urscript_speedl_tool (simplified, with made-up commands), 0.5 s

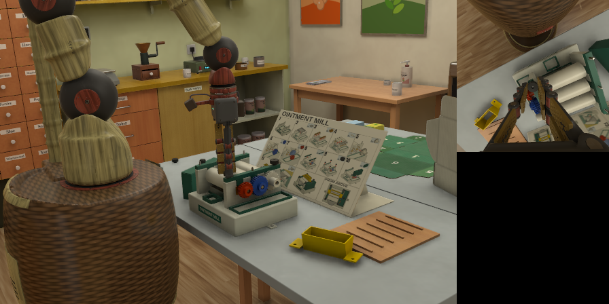R -23 383 1190, 0 100 0, -17 0 99, 21. Base. Camera 1254, -2 28 96, 100 6 0

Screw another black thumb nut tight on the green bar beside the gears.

speedl(in_tool([0.000, 0.001, 0.000, 0.01, 0.00, 2.03]), a=5)
rq_move(233)
set_base([0.000, 0.000, 0.000])
